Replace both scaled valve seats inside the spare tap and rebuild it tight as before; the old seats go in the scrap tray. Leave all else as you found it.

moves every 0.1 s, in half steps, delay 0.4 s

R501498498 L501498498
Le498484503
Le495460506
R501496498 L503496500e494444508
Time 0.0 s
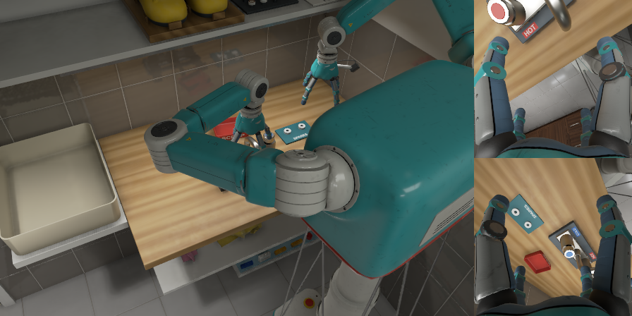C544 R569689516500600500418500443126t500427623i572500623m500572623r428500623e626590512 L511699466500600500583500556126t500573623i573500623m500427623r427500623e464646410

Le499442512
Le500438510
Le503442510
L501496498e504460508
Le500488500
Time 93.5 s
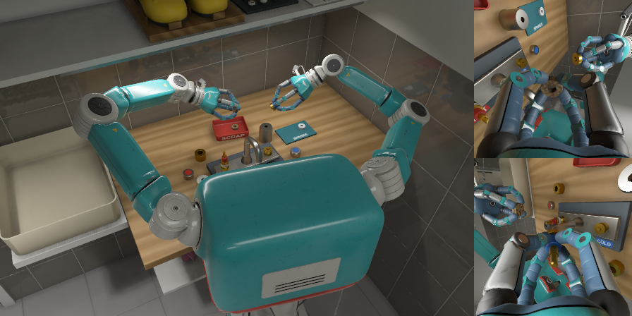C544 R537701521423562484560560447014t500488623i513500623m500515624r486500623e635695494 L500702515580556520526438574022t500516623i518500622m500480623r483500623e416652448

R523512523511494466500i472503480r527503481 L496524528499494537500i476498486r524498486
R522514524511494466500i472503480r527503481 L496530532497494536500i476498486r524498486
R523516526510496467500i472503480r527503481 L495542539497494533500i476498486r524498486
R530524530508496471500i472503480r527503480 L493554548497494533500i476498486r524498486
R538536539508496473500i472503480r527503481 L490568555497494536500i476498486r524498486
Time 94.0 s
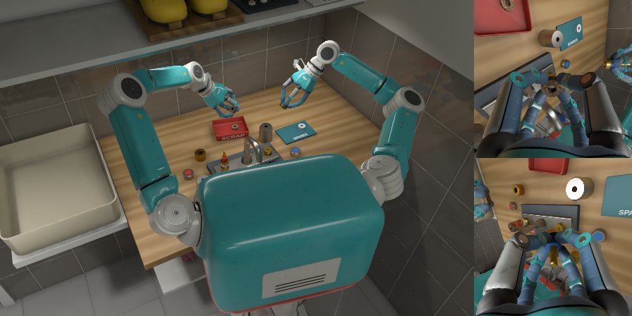C544 R545707530448585488579542456014t500487623i513500623m500515624r486500623e628686497 L498710524554581523541451577022t500516623i518500622m500480623r483500623e434642452

R543550549509494472500i472503480r527503481 L492572557497494536500i476498486r524498486
R548558552509494469500i472503480r527503481 L491574554497494536500i476498486r524498486e563578546
R543556546509496472500i472503480r527503481 L489564547500494533500i476497486r524497486e544584541
R533548536508496473500i472503480r527503481 L490548535499496524500i476497486r524497486e538572529
R528538526507496478500i472503480r527503481 L497526520501498516500i476497486r524497486e529546518
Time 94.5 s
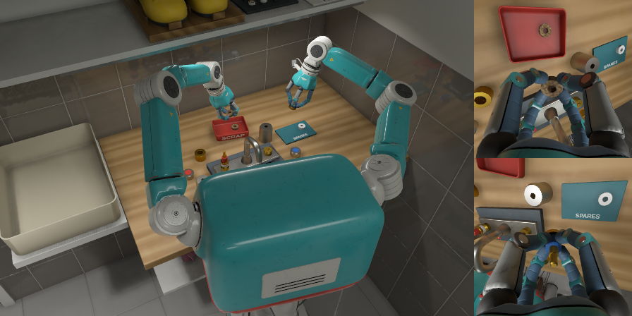C544 R555717540475597493590521462014t500487623i513500623m500515624r486500623e623684499 L495726538524594522550468580022t500516623i518500622m500480623r483500623e455650463

R519532517506496482500i472503480r527503481 L499510507i476497486r524497486e509522507
R513532513504498488500i472503480r527503481 Li476497486r524497486
R508536509i472503480r527503481 Li476497486m501527483r524497486
R505528504501500498500i472503480r527503481 Li476497486r524497486
R501512498i472504480r527504481 Li476497486r524497486
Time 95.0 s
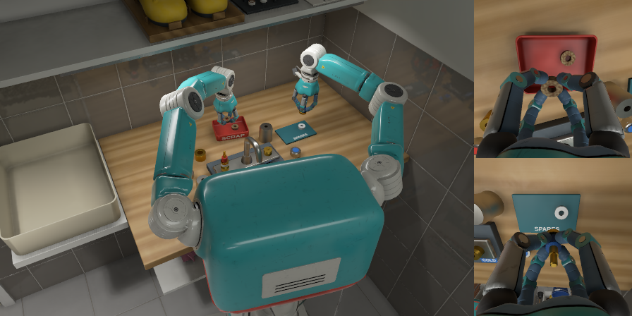C544 R564730550498600499594502467014t500487623i513500623m500515624r486500623e618686501 L493738547505597522553479582022t500516623i518500622m500480623r483500623e464666470

Ri472504480r527504481 Li476497486r524497486
Ri472504480r527504481 Li476497486r524497486
R501496498i472504480r527504481 Li476497486r524497486
R499508502i472504480r527504481 L500508503i476496486m501527483r524496486
R498528506i472504480r527504481 L503526512i476496486m501527483r524496486
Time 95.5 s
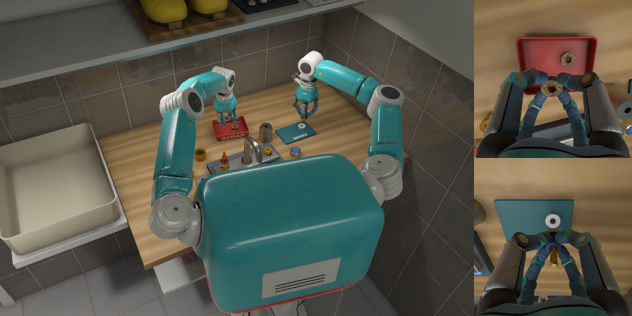C544 R565737551500600500595500467014t500487623i513500623m500515624r486500623e618689501 L493737547505597522553479582022t500516623i518500622m500480623r483500623e463666470

R497542508i472504480r527504481 L505544516503500500500i476496486m501527483r524496486
R498538506i472504480r527504481 L503556512i476496486m501527483r524496486
R498526499i472504480r527504481 L499552507i476496486m501527483r524496486
R500516497i472504480r527504481 L500540503i476496486m501527483r524496486
R501510498i472504480r527504481 L500524500i476496486m501527483r524496486
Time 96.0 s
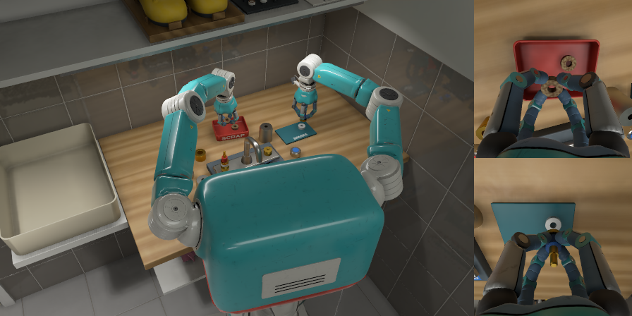C544 R565743553500600500594500467014t500487623i513500623m500515624r486500623e617691501 L493743549505597523553478582022t500516623i518500622m500481623r483500623e465672471

R501508498i472504480r527504481 L501510498i476496486m501527483r524496486e496510502
R500506497i472504480r527504481 Li476496486m501527484r524496486e496504502
Ri472504480r527504481 Li476496486m501527484r524496486
Ri472504480r527504481 Li476496486m501527484r524496486
Ri472504480r527504480 Li476496486m501527484r524496486
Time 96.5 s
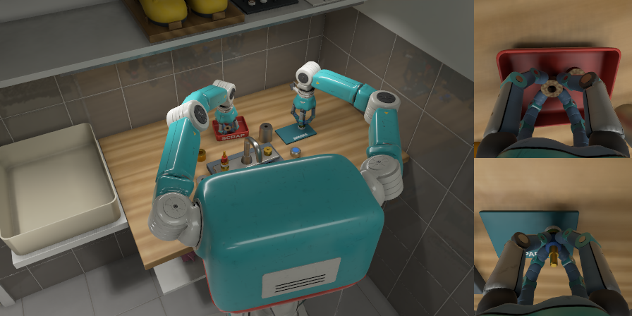C544 R565748553500600500594500467014t500488623i513500623m500515623r486500622e617694501 L493753550505597524553477582022t500516623i518500622m500481622r483500623e466679473

Rt500518489i472504480r527504480 Li476496486m501527484r524496486
R498494496i472504480r527504481 Lt500492496i487498494m500515493r513498494
R495476491i472504480r527504481 L501500498t500499500i499500500m500501500r501500500
R481456475i472504480r527504481 L500498497t500501500i501500500m500499500r499500500
R461444452i472504480r527504481 L501498496t500502499i502500499m500498500r498500499
R447444434i472504480r527504481 L501484496t500503499i503500499m500496500r497500499
R444446429i472504480r527504481 L500460497t500507500i506500500m500493501r494500500
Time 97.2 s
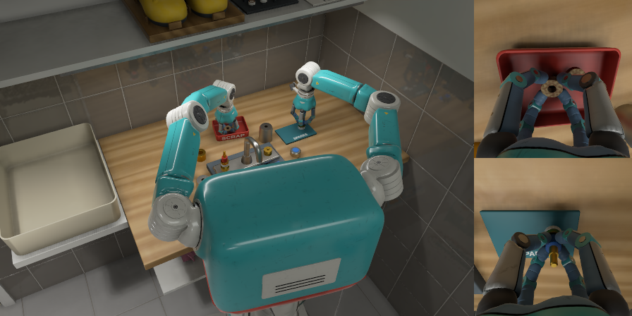C544 R564746552500600500595500467014t500487623i513500623m500515624r486500622e617693501 L494753550505597523553478582023t500517623i518500623m500480622r482500623e466680473

R442454425i472504480r527504481 L500444497m500493500
R436460423i472504480r527504481 L498444496m500498500
R434468421i472504480r527504481 L491458485499498502500
R434472419i472504480r527504481 L478476466494494501500
R436478420i472504480r527504481 L464486445490490500500
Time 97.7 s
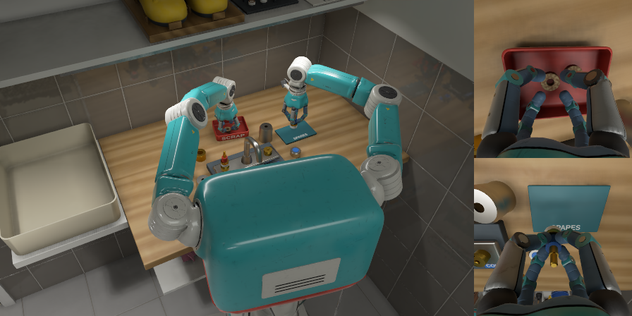C544 R549732534500600500594500467014t500487623i513500623m500515624r486500622e615687502 L493745550505597523553478582038t500525623i525500623m500473623r476500623e465675472

R436480423i472504480r527504481 L455488427486486502500
R449486438i472504480r527504481 L448488417483486502500
R467494457i472504480r527504481 L445488414483486502500
R484500478i472504480r527504481 L446488416484486501500e440454469
R495500491i472504480r527504481 L447488418484486501500e436466468
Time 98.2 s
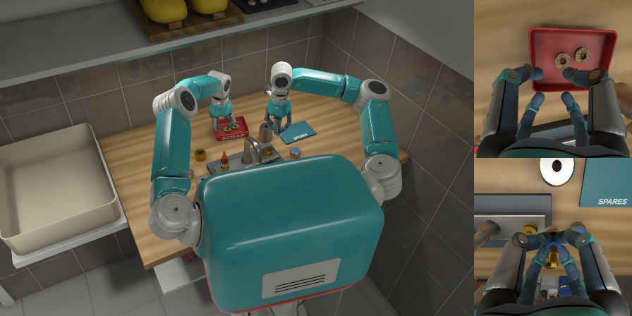C544 R533726514501600500595500467014t500487623i513500623m500515624r486500622e604684504 L486740539503599517547484587038t500526623i526500623m500474623r475500623e456661468

Ri472504480r527504481 L454490429486488502500
Rt500518490i472504480r527504481 L468492447489490501500
Ri472504480r527504481 L482494468493494502500
Ri472504480r527504481
Ri472504480r527504481
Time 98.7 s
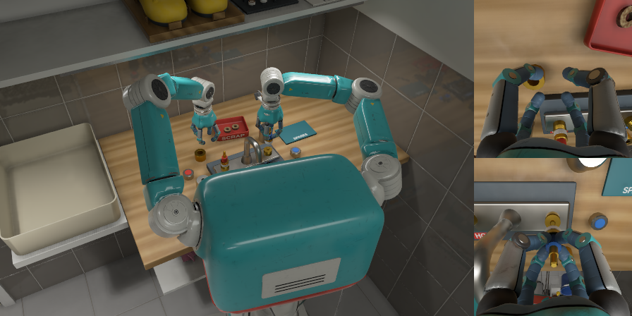C544 R528726509500600500595499467014t500487623i513500623m500515624r486500622e600684504 L470738516500600502534498594038t500526623i526500623m500474623r475500623e441649459

Ri472504480r527504481 L500496500
Ri472504480r527504481
R501506498i472504480r527504481
R501526498i472504480r527504481
R501536498i472504480r527504481
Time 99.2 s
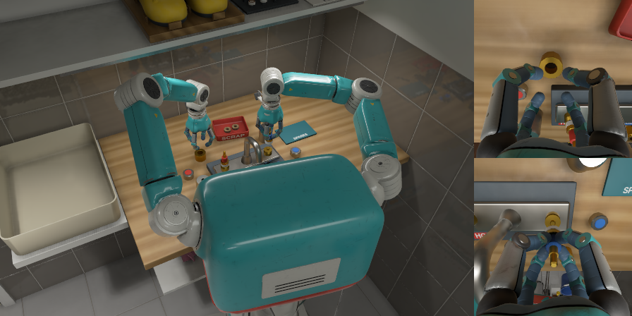C544 R528726509500600500595500467014t500487623i513500623m500515624r486500622e600684504 L468737513499600500533500595038t500526623i526500623m500474623r475500623e439647458

R500534497i472504480r527504481
R500526497i472504480r527504481
R500518497i472504480r527504481
R501512498i472504480r527505481
Ri472504480r527505481
R501504498500500500500i472505480r527505481
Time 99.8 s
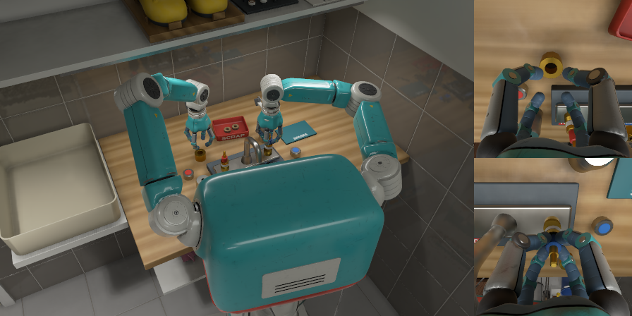C544 R528734509500600500594500467014t500487623i513500623m500515624r486500622e600689504 L468737513500600500533500595038t500526623i526500623m500474623r475500623e439647458

Ri472505479r527505481
Ri472505479r527505481
Rt500509496i484502492m500483492r515502492 Lt500509500i508500500m500492501r491500500
Rt500499500i500500501m500499500r501500500 Lt500515500i515500500m500485501r485500500
R501502498t500499500i502500500m500501500r499500500
Rt500498500i502500500m500502500r498500500
R500488497t500497499i503500499m500503499r497500499
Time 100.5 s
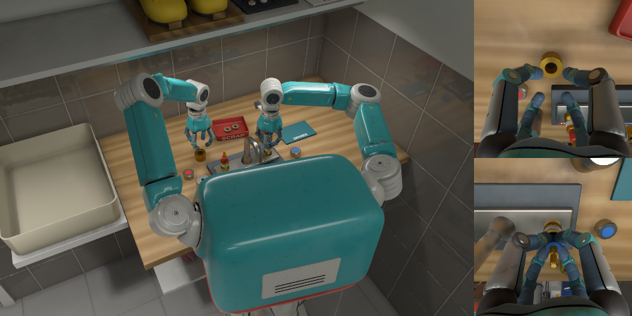C544 R528735509500600500594500467014t500487623i513500623m500515624r486500622e601689504 L469737513499600500533500595039t500526623i526500623m500474623r474500623e439647458

R500464497t500492499i508500499m500507499r492500499
R506444492t500484499i515500499m500515499r484500500
R515438484t500478500i522500500m500521500r478500501
R530450468t500482500i519500501m500518500
R549474447t500490500e546480493
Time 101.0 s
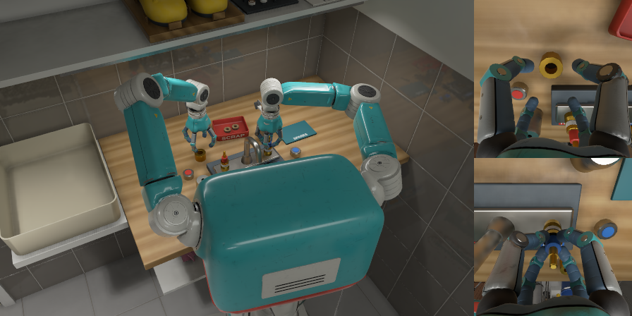C544 R528734509500600500594500467021t500483623i517500623m500518624r483500623e600688504 L469738513499600500533500595067t500540623i540500623m500460624r460500623e439647458

R559500437
R560524435i502500500
R558542438
R551550444
R540548455
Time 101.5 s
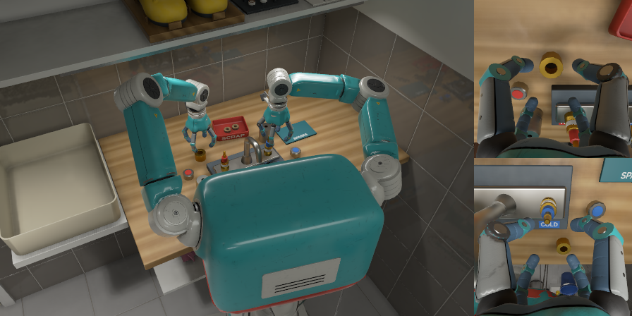C544 R536723500500600500595500467067t500460623i540500623m500540623r461500623e610682503 L468737513500600500533500595068t500540623i541500623m500460624r460500623e439647458

R525538471
R513522487
R505508494
hold
hold
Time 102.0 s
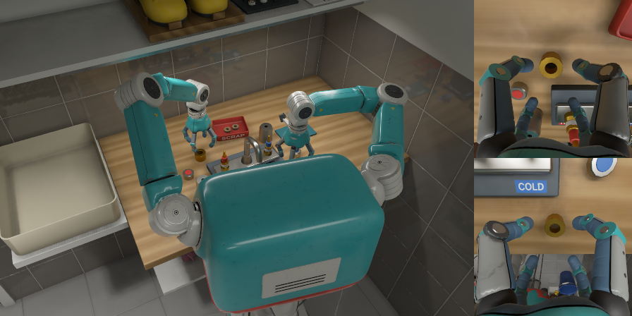C544 R550735486500600500594500467068t500459623i541500623m500541623r460500623e621688500 L469737513499600500533500595068t500540623i541500623m500460624r460500623e439647458

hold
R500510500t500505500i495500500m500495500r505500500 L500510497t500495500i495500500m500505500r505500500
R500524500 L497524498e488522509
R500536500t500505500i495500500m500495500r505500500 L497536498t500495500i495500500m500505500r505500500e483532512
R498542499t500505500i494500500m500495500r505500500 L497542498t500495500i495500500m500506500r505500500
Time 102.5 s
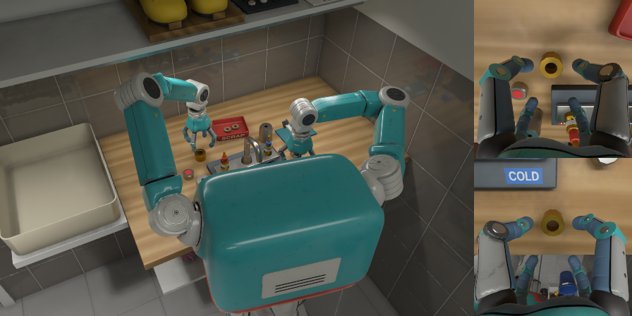C544 R551738485500600500594500467068t500459623i541500623m500541623r460500623e621689500 L469738513500600500533500595067t500540623i540500623m500460624r460500623e439647458

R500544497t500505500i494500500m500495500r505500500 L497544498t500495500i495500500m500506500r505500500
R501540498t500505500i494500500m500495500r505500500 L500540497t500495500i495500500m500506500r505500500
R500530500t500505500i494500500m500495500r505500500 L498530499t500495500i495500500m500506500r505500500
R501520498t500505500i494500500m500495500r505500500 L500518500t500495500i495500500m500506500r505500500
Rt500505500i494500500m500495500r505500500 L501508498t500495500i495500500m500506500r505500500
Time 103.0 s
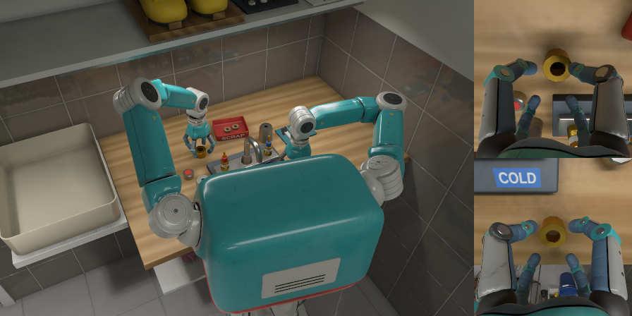C544 R550749485500600500594500467052t500468623i532500624m500533623r468500623e621696500 L468749513500600500533500594050t500532623i533500623m500468624r467500623e437653461

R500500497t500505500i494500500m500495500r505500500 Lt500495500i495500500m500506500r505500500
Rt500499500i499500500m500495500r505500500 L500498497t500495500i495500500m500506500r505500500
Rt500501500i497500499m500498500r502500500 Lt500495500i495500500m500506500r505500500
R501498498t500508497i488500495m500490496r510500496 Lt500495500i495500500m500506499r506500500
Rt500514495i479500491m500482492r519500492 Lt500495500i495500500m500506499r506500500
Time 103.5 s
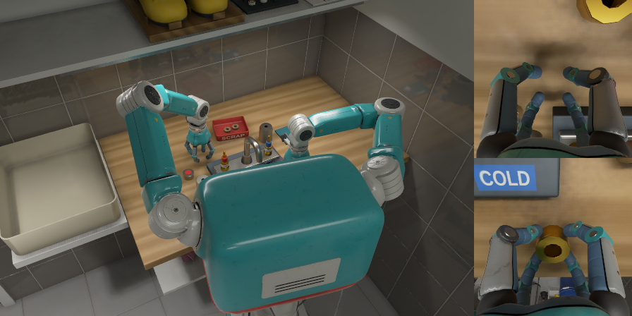C544 R550753485500600500594500467039t500474623i526500624m500527623r473500624e622699500 L468753513500600500533500594034t500524623i526500623m500476624r474500623e438656462

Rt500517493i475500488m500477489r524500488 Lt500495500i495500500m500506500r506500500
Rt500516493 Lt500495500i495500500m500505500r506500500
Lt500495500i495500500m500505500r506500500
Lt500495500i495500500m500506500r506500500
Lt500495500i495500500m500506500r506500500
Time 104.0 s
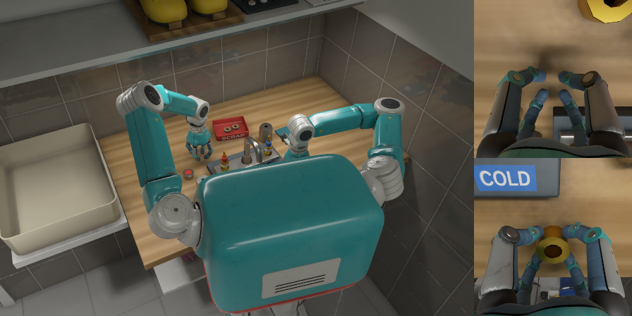C544 R550753485500600500594500467036t500476623i524500623m500525623r475500623e622699500 L468753513500600500533500594018t500516623i519500623m500485623r482500624e437656462

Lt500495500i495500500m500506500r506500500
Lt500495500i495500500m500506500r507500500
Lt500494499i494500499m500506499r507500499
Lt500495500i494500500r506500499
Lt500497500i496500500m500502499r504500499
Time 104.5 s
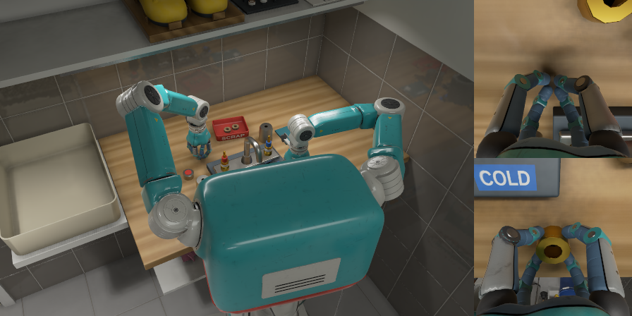C544 R550753485500600500594500467036t500476623i524500623m500525623r475500623e622699500 L468753513500600500533500594004t500509623i513500623m500492624r490500624e437656462

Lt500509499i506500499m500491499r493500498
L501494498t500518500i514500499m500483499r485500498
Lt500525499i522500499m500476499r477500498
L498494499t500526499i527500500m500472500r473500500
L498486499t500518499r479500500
